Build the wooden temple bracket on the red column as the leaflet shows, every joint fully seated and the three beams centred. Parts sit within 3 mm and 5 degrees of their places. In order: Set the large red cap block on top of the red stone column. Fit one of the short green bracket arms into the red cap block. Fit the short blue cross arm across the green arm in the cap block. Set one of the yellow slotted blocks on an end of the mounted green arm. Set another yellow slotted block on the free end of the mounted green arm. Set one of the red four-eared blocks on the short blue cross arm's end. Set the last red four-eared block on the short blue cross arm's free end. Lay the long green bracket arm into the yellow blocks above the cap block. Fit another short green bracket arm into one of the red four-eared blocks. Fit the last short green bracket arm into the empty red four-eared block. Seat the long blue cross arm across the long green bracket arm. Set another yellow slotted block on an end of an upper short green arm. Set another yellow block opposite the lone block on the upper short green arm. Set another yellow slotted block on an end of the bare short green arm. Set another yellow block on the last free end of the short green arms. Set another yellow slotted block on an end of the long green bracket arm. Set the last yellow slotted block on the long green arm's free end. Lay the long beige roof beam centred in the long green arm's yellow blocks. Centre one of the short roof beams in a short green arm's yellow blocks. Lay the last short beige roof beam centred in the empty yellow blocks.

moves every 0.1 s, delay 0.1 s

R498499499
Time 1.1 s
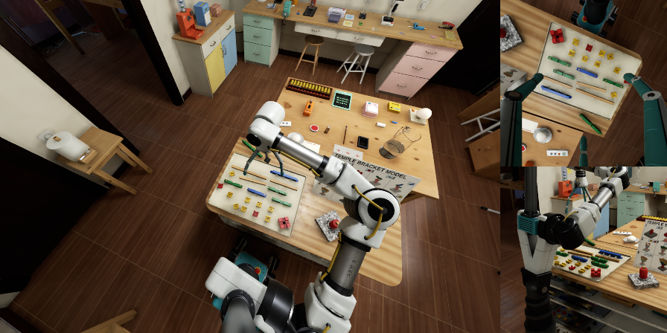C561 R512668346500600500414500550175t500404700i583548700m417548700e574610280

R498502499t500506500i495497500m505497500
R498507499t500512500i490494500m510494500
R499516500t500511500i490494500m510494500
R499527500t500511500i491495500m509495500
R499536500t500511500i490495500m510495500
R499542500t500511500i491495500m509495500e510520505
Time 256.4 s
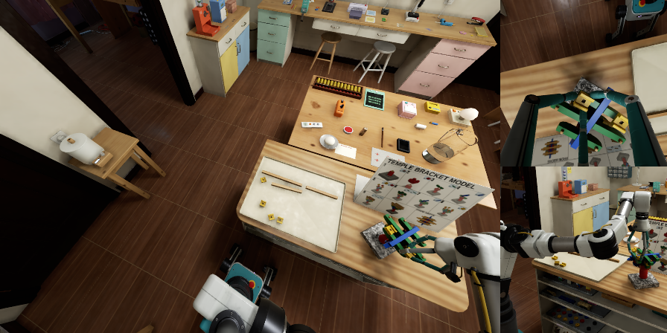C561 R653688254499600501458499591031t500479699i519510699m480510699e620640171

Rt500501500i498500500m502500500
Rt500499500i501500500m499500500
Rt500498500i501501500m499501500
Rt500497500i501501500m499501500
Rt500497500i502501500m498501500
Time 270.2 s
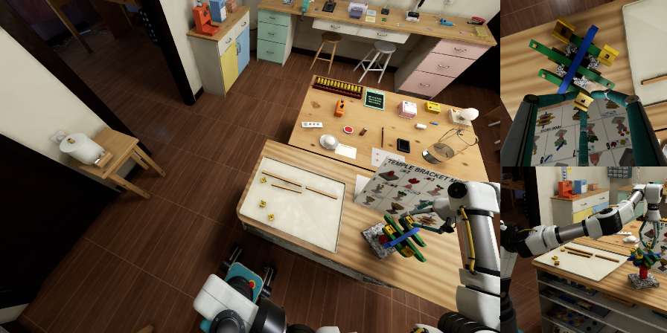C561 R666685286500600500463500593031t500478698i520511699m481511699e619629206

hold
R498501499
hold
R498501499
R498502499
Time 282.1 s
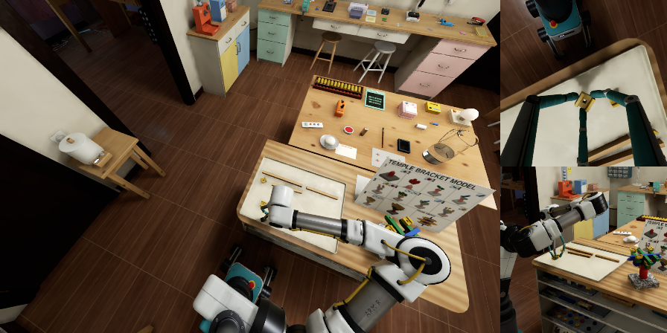C561 R524718298500600500480500598029t500482699i520510700m481509699e598620250

R531485492500508500500
R545479489500512500500e527494457
R557475486500516500500m507499498e532495445
R564472484500518500500
R568471483500518500500
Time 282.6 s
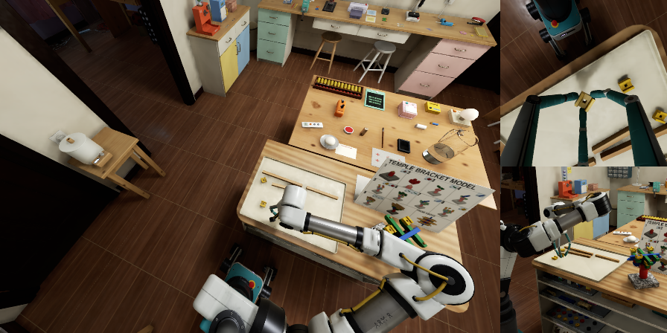C561 R539712295500600500493500600029t500482699i520510700m481509699e608619234

R569471483500518500500e527501435
R569471483500518500500t500500499e523502436
R569470483500519499500e518503440
R569469483500519499500e515505443
R569469483500519499500t500500501e512506446
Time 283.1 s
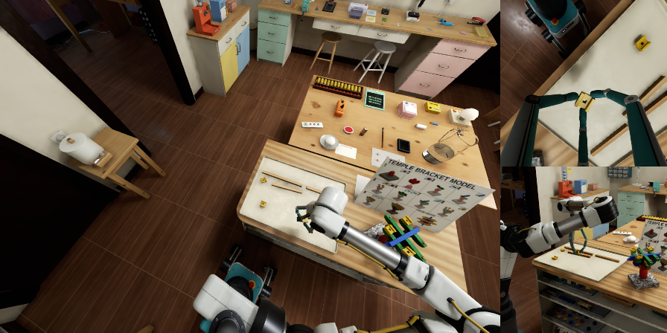C561 R563702289499600501515499599029t500481698i520510700m481509699e615619214

R569470483500519499500t500501500i494498498m506498498
R569471483500519499500m506498499
R569470483500519499500
R569470483500518499500
R569470483500518499500e502506470
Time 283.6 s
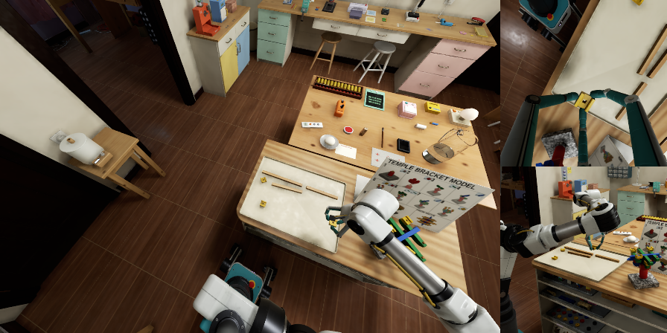C561 R590691283500600501540499592029t500481698i520510699m481509699e619622195

R569471482500519499500
R570475482500519499500
R571479482500519499500t500501500
R572487482499519499500
R573492482500520499500i494499499e502509490
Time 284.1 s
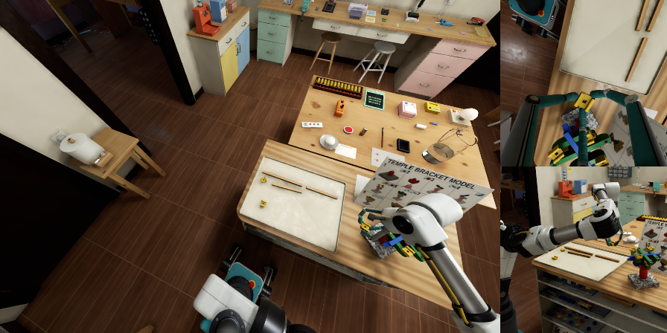C561 R617681277500600502561498579029t500481698i520510699m481509700e619625185

R574496482500520499500e501506493
R574497481500520499500m507499498
R575498481500520498500
R574498482500520498500t500502500i493498498m508498498
R573499482500520498500i492497498
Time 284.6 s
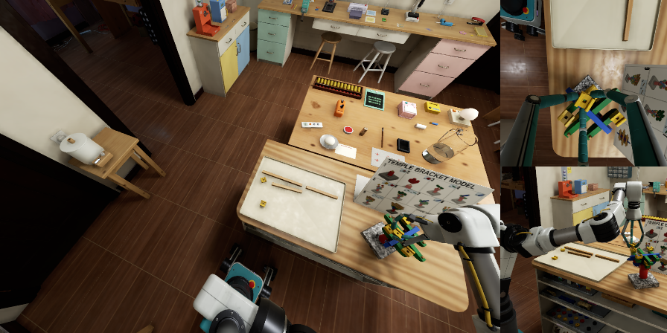C561 R645679270500600501579499561029t500481698i520510699m481509699e619627183

R569501483500519499500e501498517
R558506485500516499500
R545511488500512499500t500502499
R527513492500508498500m508498498
R514513496
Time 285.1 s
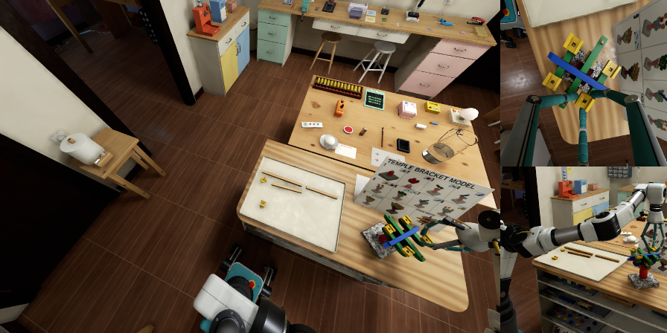C561 R671681264501600501591499541028t500482699i520510699m481509699e620627187

R504508498
R500504499
hold
R498499500500500500500
Ri491498498m509498498
